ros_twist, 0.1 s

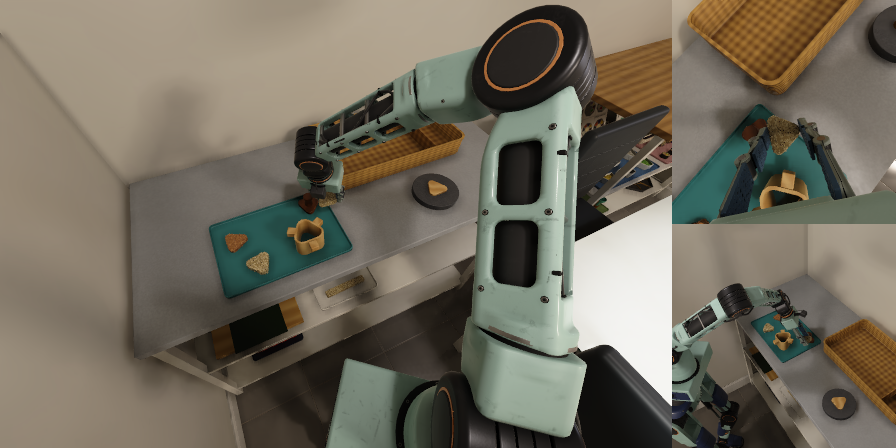R 527 311 94, 43 2 -90, 5 -100 0, 50. Camera -8 154 696, 58 15 -80, 24 -97 0

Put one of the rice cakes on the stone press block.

twist: {linear: {x: 0.073, y: -0.228, z: 0.010}, angular: {x: 0.03, y: -0.02, z: -0.07}}
gripper: {position: 0.049}
